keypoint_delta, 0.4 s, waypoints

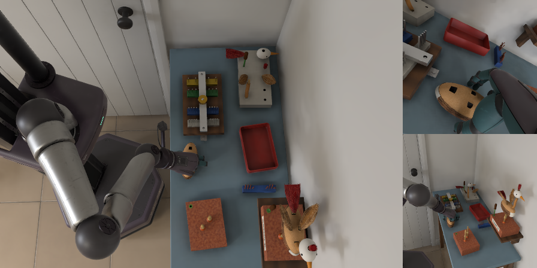R -47 1341 340, 2 99 17, 99 0 -12, 74, tips 15 2 124, 24 91 126, 7 91 125, -10 40 66, -21 39 60. Base. Camera 2178, 0 95 31, 100 0 0

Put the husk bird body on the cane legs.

R501501499513500500485500503t500508500i500493500m500491500r500500500l500500500
